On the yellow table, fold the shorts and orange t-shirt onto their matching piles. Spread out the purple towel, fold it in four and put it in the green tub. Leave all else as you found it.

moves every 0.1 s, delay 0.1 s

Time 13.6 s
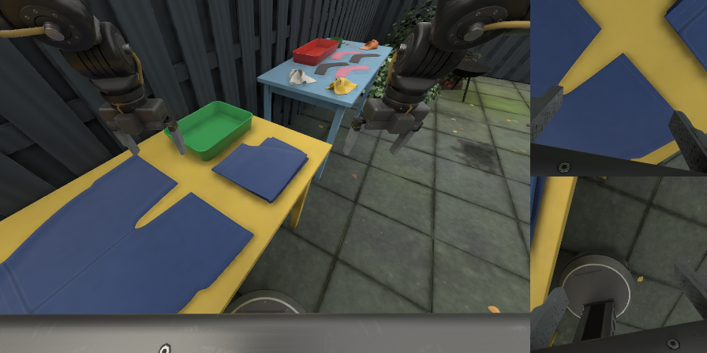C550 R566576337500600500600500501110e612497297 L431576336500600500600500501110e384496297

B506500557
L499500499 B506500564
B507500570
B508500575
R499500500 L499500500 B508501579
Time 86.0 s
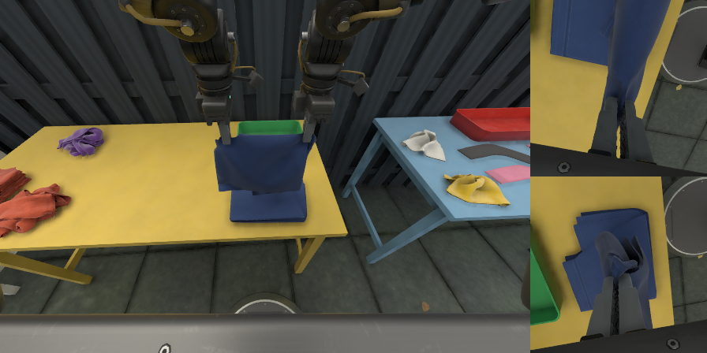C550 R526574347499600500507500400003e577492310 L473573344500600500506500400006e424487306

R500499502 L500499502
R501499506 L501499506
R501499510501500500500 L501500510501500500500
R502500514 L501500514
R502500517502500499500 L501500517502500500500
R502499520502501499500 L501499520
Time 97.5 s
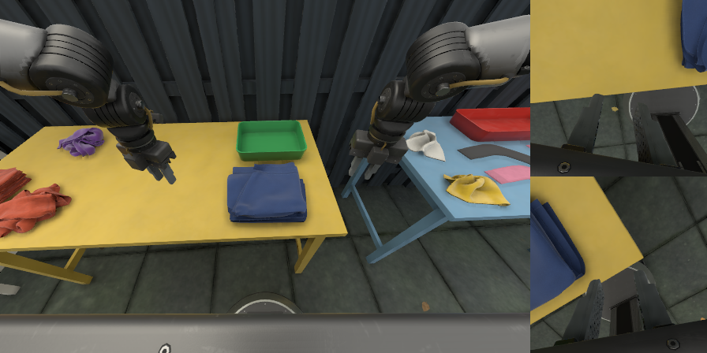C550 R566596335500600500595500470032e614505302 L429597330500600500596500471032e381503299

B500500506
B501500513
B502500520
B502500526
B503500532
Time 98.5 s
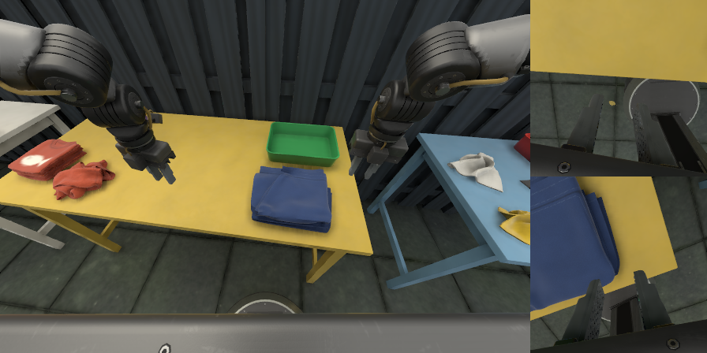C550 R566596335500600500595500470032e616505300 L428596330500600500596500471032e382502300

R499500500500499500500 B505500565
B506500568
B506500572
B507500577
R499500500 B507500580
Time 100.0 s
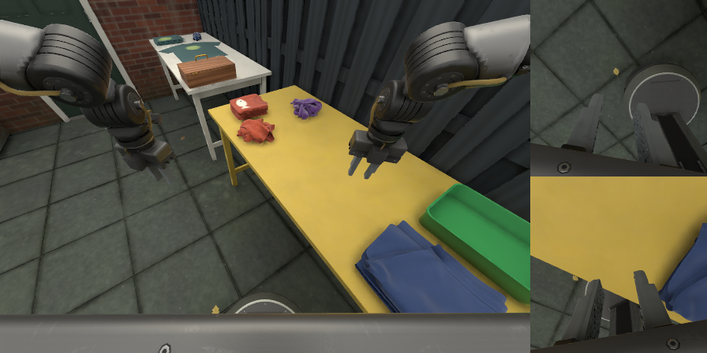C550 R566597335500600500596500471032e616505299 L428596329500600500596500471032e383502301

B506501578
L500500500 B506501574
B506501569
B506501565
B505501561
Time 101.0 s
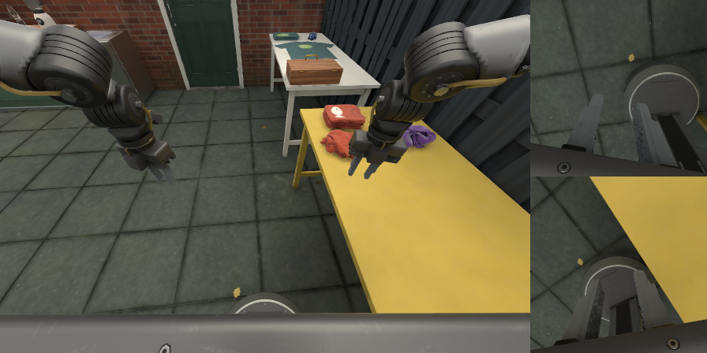C550 R566596335500600500596500471032e615505301 L428597330500600500596500471032e382503300

L501499500 B502500529
B502500521
R501500499 B501500515
R502500499500501500500 L502500500 B501500508
L501500500 B501500503
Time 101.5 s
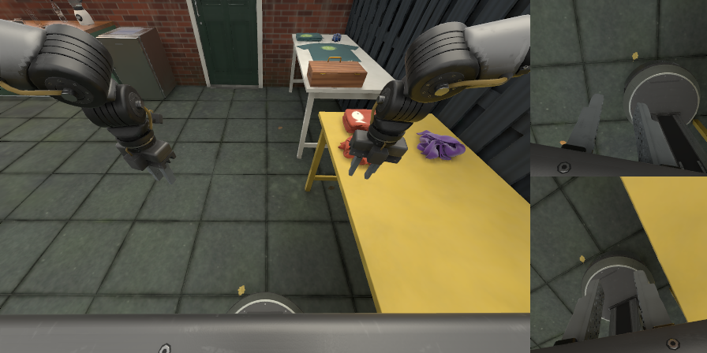C550 R566596335500600500596500471032e614505302 L429596330500600500596500471032e381502299

B506500500
B514500499
B523500499
B530500499
B538500499
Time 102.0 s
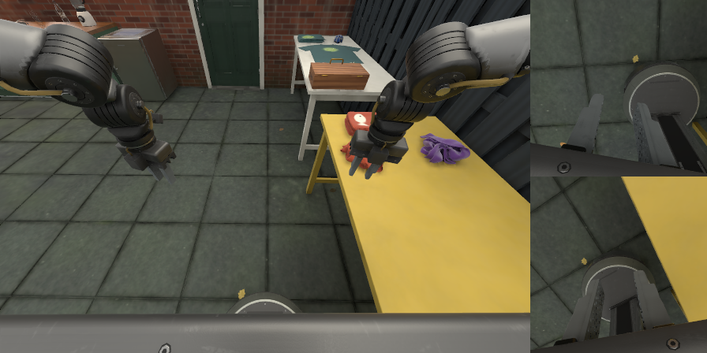C549 R566596335500600500595500470032e614505302 L429596330500600501596500471032e381503298

B545500499
B551500499
B555500499
B561500500
B566501503
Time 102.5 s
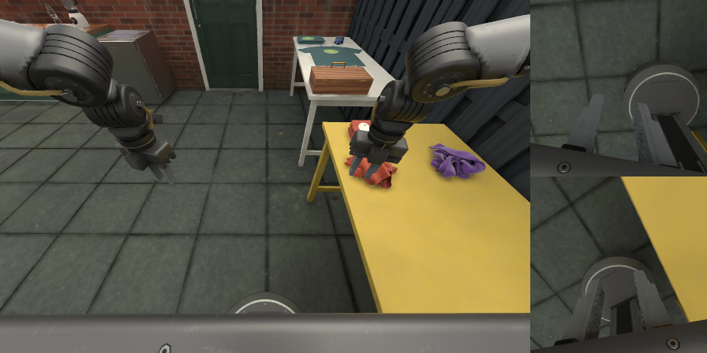C549 R566597335500600500595500470032e613505300 L428596330500600501596500471032e379503296

B569500501
B570500498
B571500498
B573500500
B572500499
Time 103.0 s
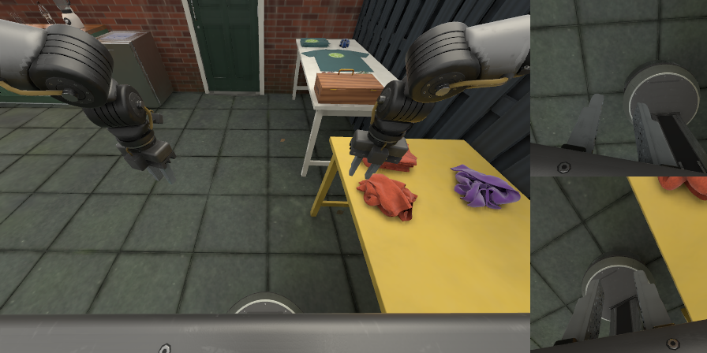C549 R566596335500600500595500470032e614505299 L429596330500600500596500471032e380503295

B570500500
B568500500
B565500500
B559500500
B554500500
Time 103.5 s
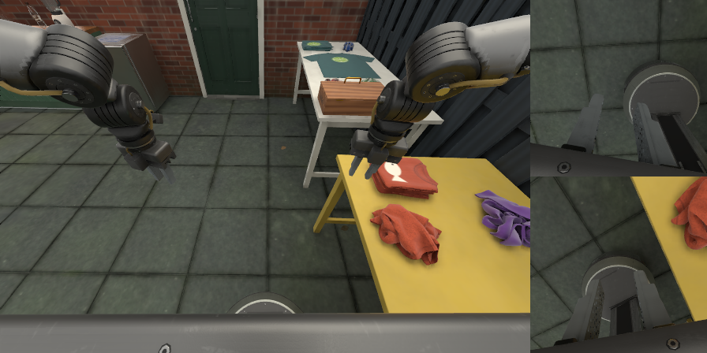C550 R566597334500600500595500470032e614505299 L429597330500600500596500471032e381502295

B549500500
B543500500
B536500499
B529500499
B520500500
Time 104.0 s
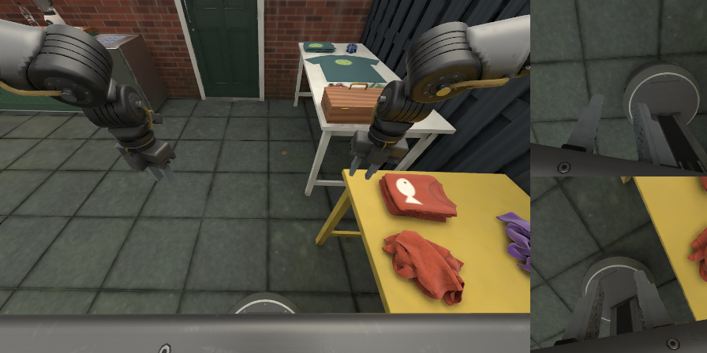C550 R566597334500600500595500470032e615505299 L429597329500600500596500471032e381502296

B512500500
hold
B501500498
B501500492
B501500484
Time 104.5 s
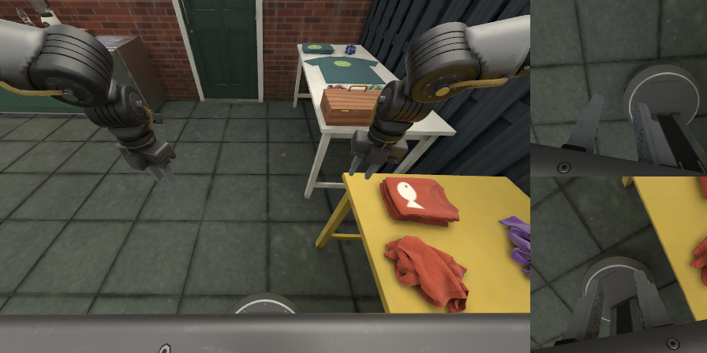C550 R566596335500600500595500470032e614505303 L429597330500600500596500471032e381503298

B501500477
L502500502 B502500470
R501500500 B504500463
B504500457
R501500499 L501500500 B504500451
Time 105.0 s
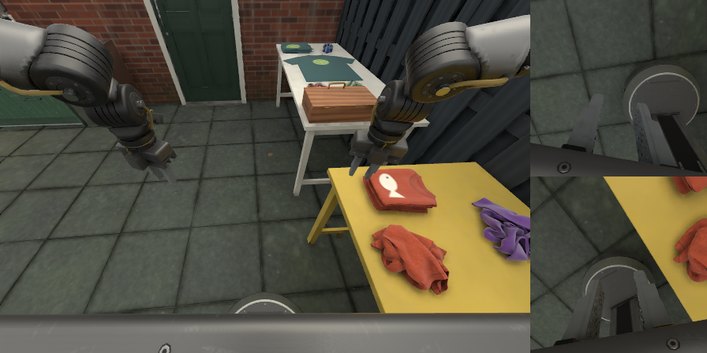C550 R566596335500600500595500470032e613505304 L429596330500600500596500471032e380502296

B504500447
B505500441
R501500500 B506500436
B506500431
B506500427
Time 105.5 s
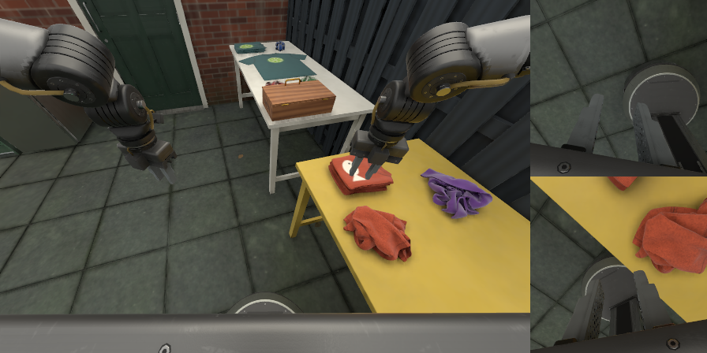C550 R567596334500600500595500470032e612505305 L429597330500600500596500471032e379503295

B507500425
B507500421
B507500417
R501500499 L501500500 B507499416
B508499414
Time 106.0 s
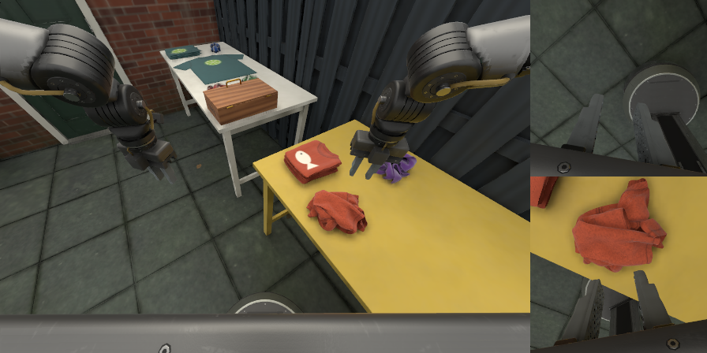C550 R567596334500600500595500470032e612505305 L429597330500600500596500471032e379502294

B508499414
B508499413
B507499414
B507499416
B507499416
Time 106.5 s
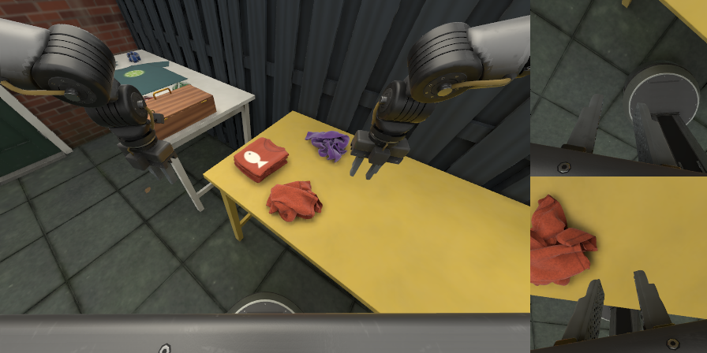C550 R567597334500600500595500470032e612505305 L429597330500600500596500471032e379502295

B507499418
R500500500 B507499421
B507499423
B507500426
B506500430
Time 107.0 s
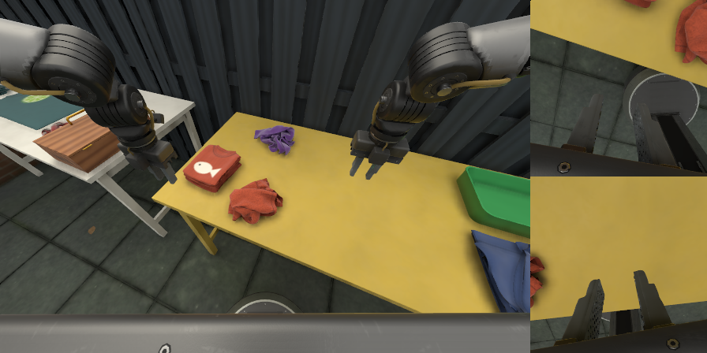C550 R567597334500600500595500470032e612505305 L429597330500600500596500471032e379502295

B505500435
B505500440
R499499500 L499499499 B505500445
B504500451
B504500457
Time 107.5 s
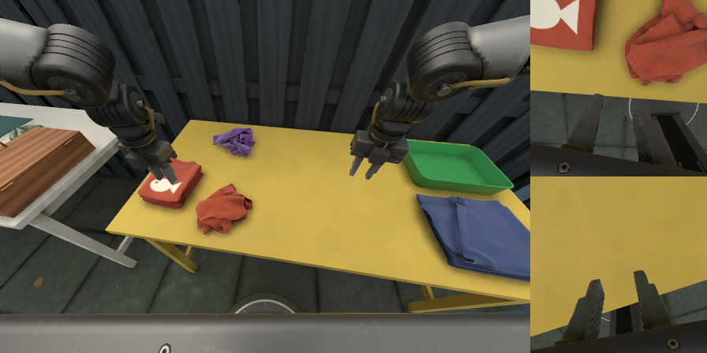C550 R567596334500600500595500470032e613505304 L429596330500600500596500471032e379502297

B504500462
B503500468
R499500500 L499500500 B502500475
B501500481
L499500499 B501500489
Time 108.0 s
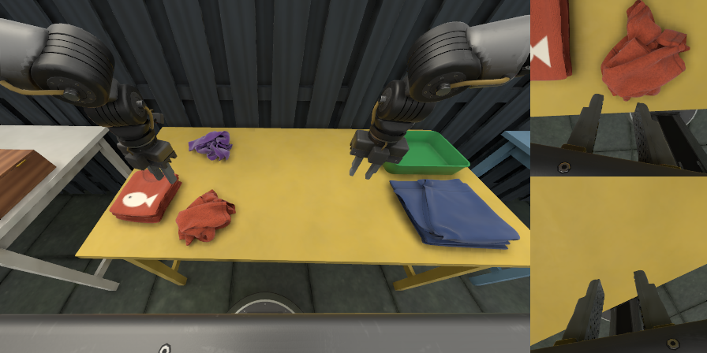C550 R566597335500600500595500470032e614505303 L429596330500600500596500471032e380502298

L499500499
R499500500 L499500499
Re498497499
hold
hold
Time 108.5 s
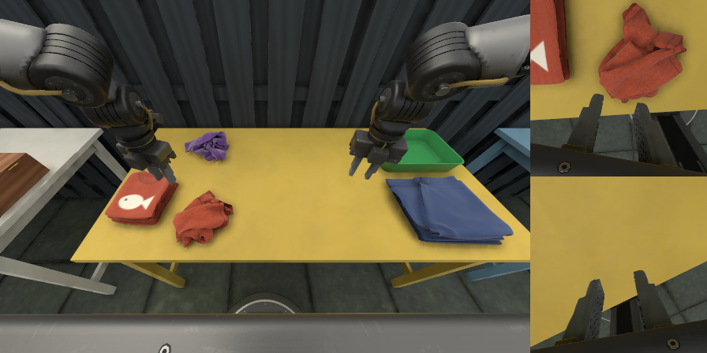C550 R566596335500600500595500470032e614504302 L429596330500600500596500471032e381502298

hold
hold
hold
B500500508
B500500523
L499500499 B500500541
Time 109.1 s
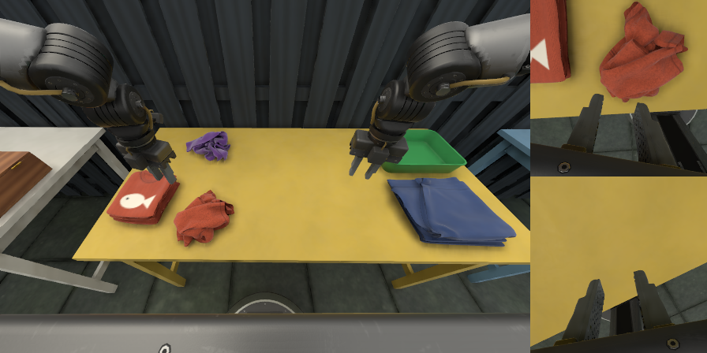C550 R566596335500600500595500470032e614504301 L429596330500600500596500471032e381502300

R497499500 L497500499 B500500554
B500500563
R498500500 L498500499 B500500568
R499500500 B500500565
B500500557
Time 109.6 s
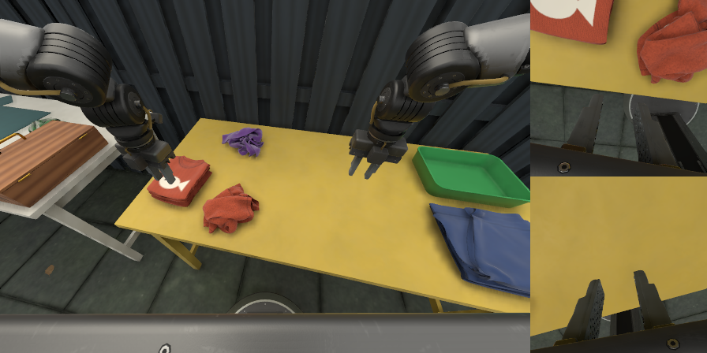C550 R566596335500600500595500470032e616504299 L428596329500600500596500471032e383502301

B500500544
R502500500 B500500529
L502500501
R503500499 L503500501
hold
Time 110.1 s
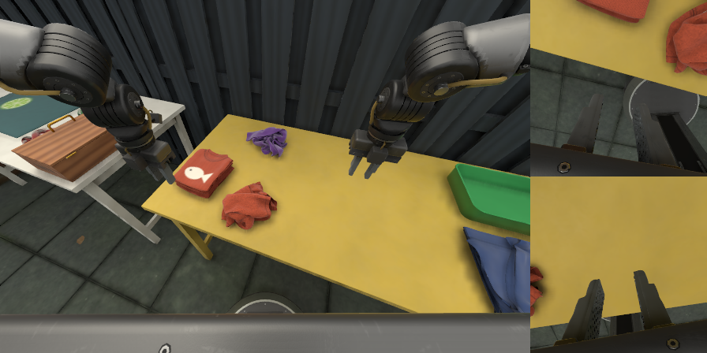C550 R566596335500600500595500470032e614504303 L429596330500600500596500471032e381503298

hold
hold
hold
hold
hold
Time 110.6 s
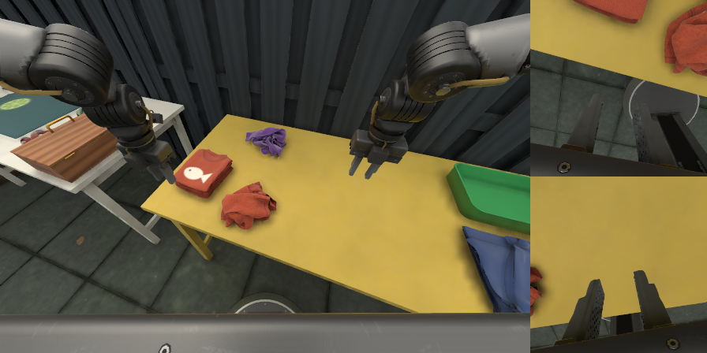C550 R566596335500600500595500470032e614504302 L429596330500600500596500471032e381503299

R500500500500500500513 L501500500
R496501503 L503502499
R490503508 L506506499
R483506514501501500500 L510510498500501500500
R477508518502501500500 L514514497
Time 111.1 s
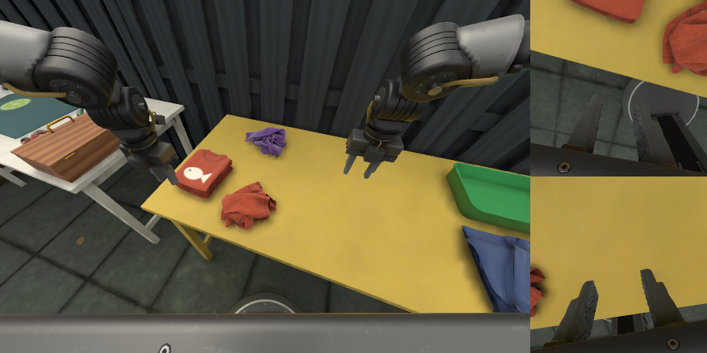C549 R564597337500600500595500470045e612504304 L430598330500600501596500471032e381503300

R472510522502501500500 L518517497500502500500
R468511525502501500500 L520519497
R465512526502502500500 L520520496500502500500
R464514525503501500500 L519521496
R464514524503501500500e461509519 L518521497
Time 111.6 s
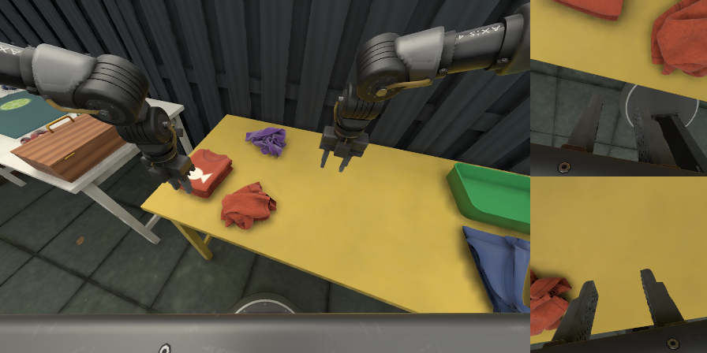C550 R549602348500600503595501468045e598507314 L439606328500600500595500468032e388507307

R464514522503501499500 L517520497500501500500
R463514521503501499500 L516520497
R462515519503501499500 L515520498e516511514
R461516517503500500500 L514520499e515511513
R461517515503500500500 L513520499500501499500e514513512
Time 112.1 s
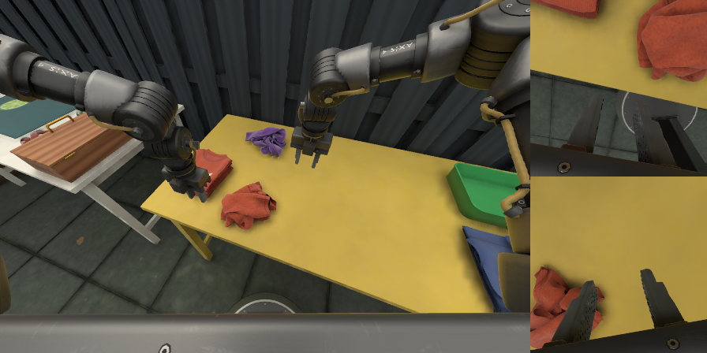C550 R531609358502600507594500466045e579513322 L447616327499600500594501467032e396513315

R461517514503500499500 L512520499
R461517514503500499500 L511519500
R460518514503500499500 L510519500500500500500
R461519514503500499500 L510519500
R462519513503500499500 L510520500
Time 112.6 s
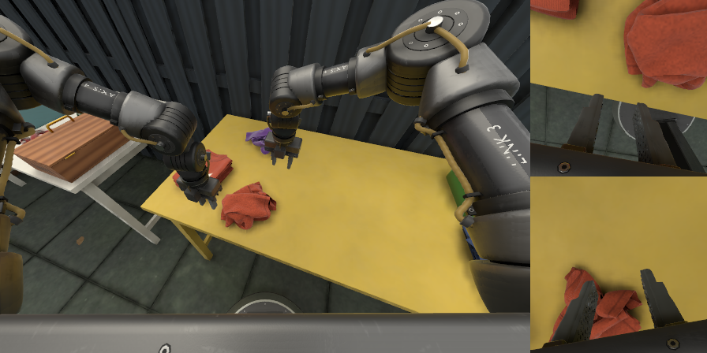C550 R512618365504599511594500466045e558521327 L453626327500600500594500466032e403520321

R464519513503500499500 L509518500
R467517512503500499500 L506516500
R470516510503500499500e466524497 L505514500
R477512508e476521497 L503511501
R484509505502500500500e483517498 L503508501
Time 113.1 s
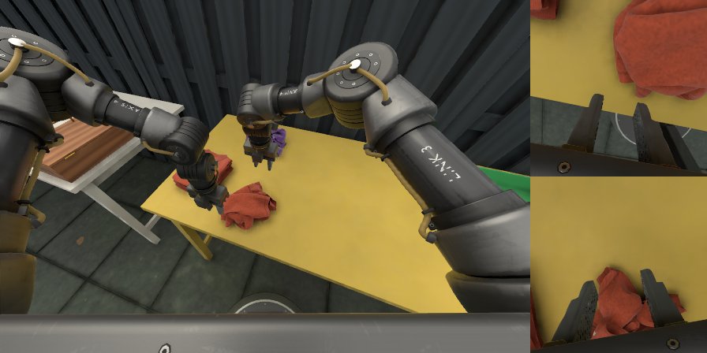C550 R495627371506599515594500466045e538532326 L456635327500600500594500466032e408527324

R493504503e492508499
Re498503500
L500500499
R500500500
hold
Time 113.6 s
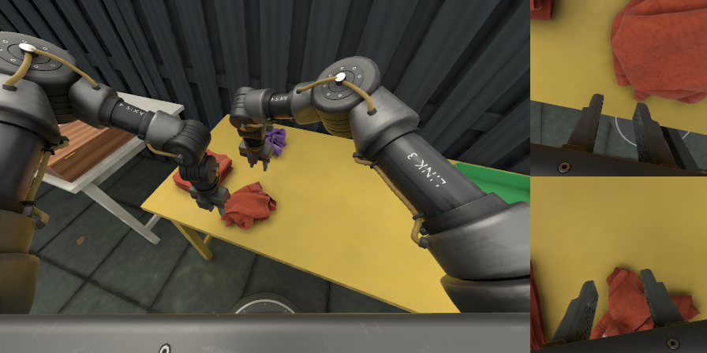C550 R492628372506598516594500466045e534537326 L457636327500600500594500466032e408529325

hold
R499504499499500500500 L501503500
R499510498 L501505501
R498516498498500501500 L501509502
R497519498498500501500 L501511502
R496520498497500501500e496522502 L502512502e499516503
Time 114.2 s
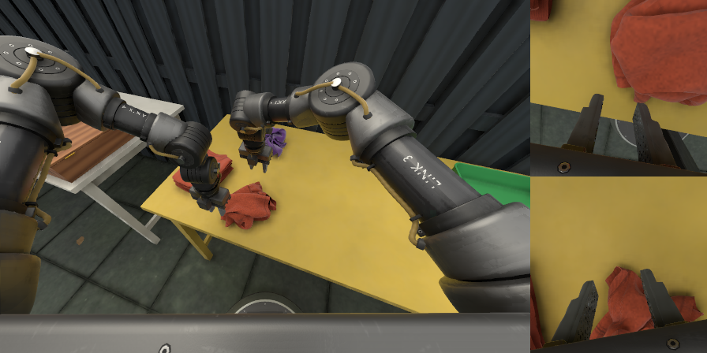C550 R492632372505599515594500466045e533539326 L457638327500600500594500466032e409531326

R497520498497500501500 L502511502e498518503
R497520498497500501500 L501511502e497516502
R497520498 L501512502
R497520498498500501500 L501512502
R497518498498500501500 L502511502
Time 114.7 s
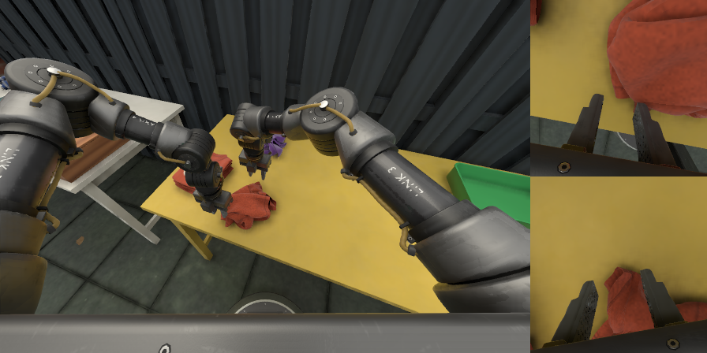C550 R490642371504599510594500466045e530549326 L458644328500600500594500466032e408538327

R498513498 L502507501
L501503500
hold
hold
hold
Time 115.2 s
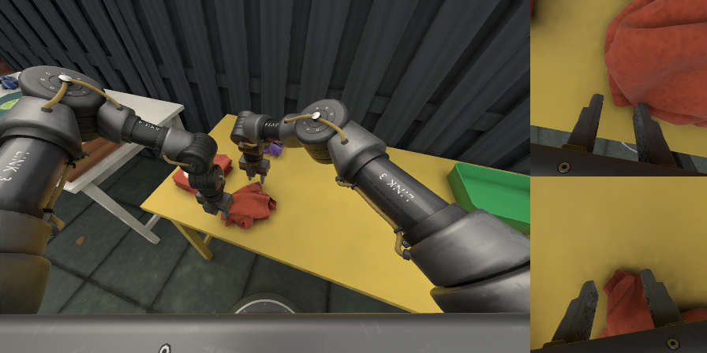C550 R489647370503600509594500466045e529553325 L458647329500600500594500466032e409540327

R500501501 L500501500
R501503501 L500503500
R500505500499500500500 L500506500
R500506500 L500506500
R500506500 L500506500
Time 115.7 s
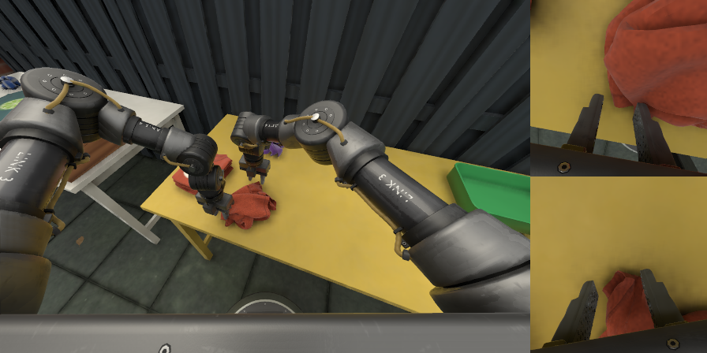C550 R489648370503600508594500466045e528554325 L458648329500600500594500466032e409541328

R500506499 L500506500
R500506499e499509499 L501506500
R500506500 L501506500
R500506500 L500507500
R500506500 L499507500
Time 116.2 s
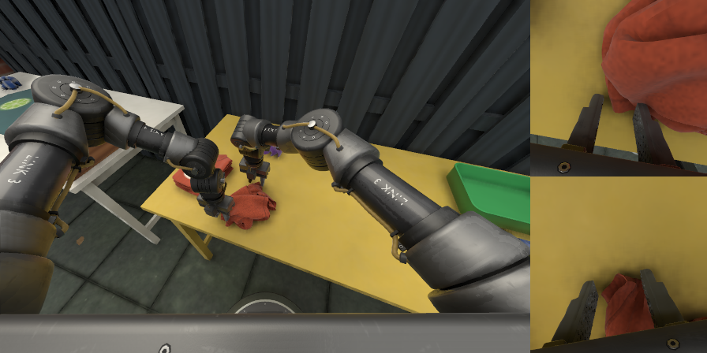C550 R489651370503600508594500466045e527558324 L458651329500600500594500466032e410544328

R500500500 L500500500
hold
L500500500
hold
hold
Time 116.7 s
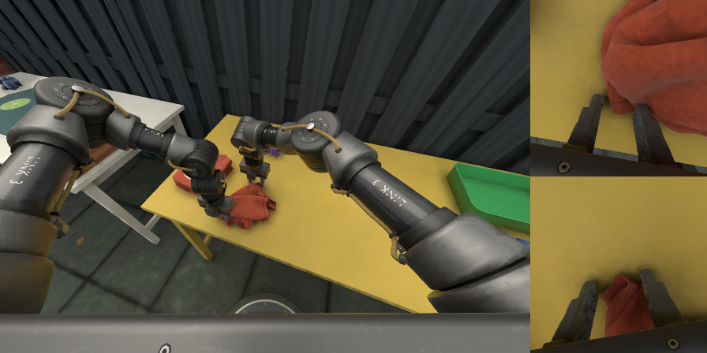C550 R489652370503600508594500466045e527559324 L458652329500600500594500466032e410545328

hold
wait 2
R500501500
R500502500 L500501500
R500502500
R500502500
